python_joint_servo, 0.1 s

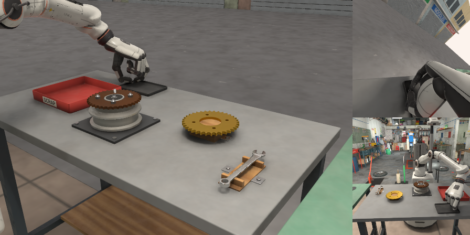R joints -27 57 50 -61 71 61, 836 259 8, 4 -2 -100, 80 -60 5, 0, tips 24 51 154, 26 79 157, 10 64 89, -14 61 80, -31 60 73. Torso joints 409. Base. Camera 18 -751 409, 66 64 -39, 69 -73 -1
arm.servo_j([-0.469, 0.988, 0.869, -1.059, 1.237, 1.062])
arm.gripper.move(0.000)
arm.move_thumb(0.024, 0.051, 0.154)
arm.move_index(0.026, 0.079, 0.157)
arm.move_middle(0.010, 0.064, 0.089)
arm.move_ring(-0.014, 0.061, 0.080)
arm.move_little(-0.031, 0.060, 0.073)
torso.move(0.409)
base.move(0.000, 0.000, 0.000)

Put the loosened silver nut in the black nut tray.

arm.servo_j([-0.469, 0.992, 0.869, -1.061, 1.235, 1.065])
arm.move_thumb(0.025, 0.055, 0.152)
arm.move_index(0.027, 0.075, 0.155)
arm.move_middle(0.010, 0.064, 0.090)
arm.move_little(-0.031, 0.060, 0.072)
